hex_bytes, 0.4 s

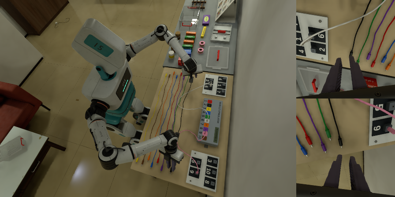R -39 1024 137, -6 91 -41, 81 -19 -55, 20. L 178 1002 768, 19 92 35, -98 19 5, 20. Base. Camera 1129, -15 85 51, 99 17 0

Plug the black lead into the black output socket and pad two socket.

8A97789A082C5A7556D8F67586BB7F7D0590A93D8F800800800
